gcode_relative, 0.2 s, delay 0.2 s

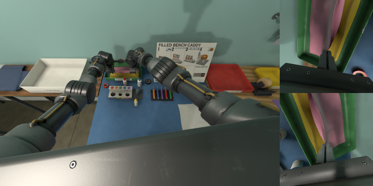R 722 -47 54, 32 -6 -95, 93 -16 32, 3. L 750 125 53, 32 -5 -95, -93 15 -33, 3. Camera 117 -10 707, 51 -7 -86, -14 -99 0

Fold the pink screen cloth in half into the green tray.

T1 G91 G1 X-7.4 Y1.1 Z-7.5 A0.4 B2.1 C0.0 S1.7
T2 G91 G1 X-7.5 Y1.7 Z-7.5 A0.3 B2.3 C0.0 S4.6
